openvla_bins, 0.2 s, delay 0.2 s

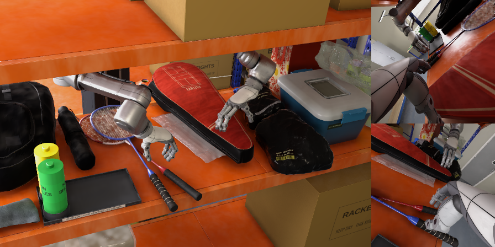R -95 107 1558, -10 78 62, 90 -20 40, 42, tips 14 22 134, 24 80 135, 7 80 135, -11 80 131. L 181 4 1713, -3 93 37, 78 -21 59, 104, tips 7 25 126, 25 -128 125, 6 -129 125, -11 -129 121. Base. Camera 1064, 5 -83 -55

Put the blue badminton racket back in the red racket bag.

129 128 128 128 128 128 103 128 128 128 128 128 128 128 128 128 128 128 128 129 128 128 128 128 128 255 128 128 128 128 128 128 128 128 128 128 128 128 128 128 128
